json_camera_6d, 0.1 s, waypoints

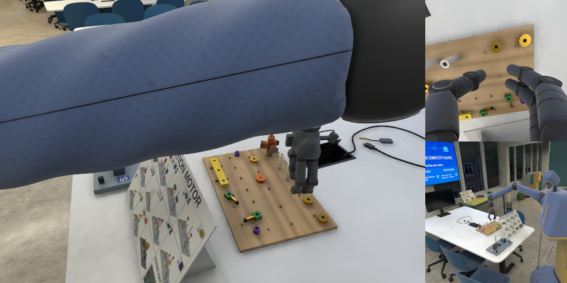R 240 112 808, 0 84 54, 3 54 -84, 37, tips 0 -30 177, 15 29 178, -15 29 178. Base. Camera 650, -1 -83 -56
{"arm": {"position": [0.240, 0.112, 0.808], "rotation": [1.000, -0.017, 0.022, 0.027, 0.538, -0.842], "gripper": 0.037, "thumb": [0.000, -0.030, 0.177], "index": [0.015, 0.029, 0.178], "middle": [-0.015, 0.029, 0.178]}, "base": [0.000, 0.000, 0.000]}

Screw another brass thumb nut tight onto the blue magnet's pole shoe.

{"arm": {"position": [0.302, 0.163, 0.775], "rotation": [1.000, -0.022, 0.017, 0.027, 0.538, -0.843], "gripper": 0.037, "thumb": [0.000, -0.030, 0.176], "index": [0.015, 0.029, 0.178], "middle": [-0.015, 0.029, 0.178]}, "base": [0.000, 0.000, 0.001]}
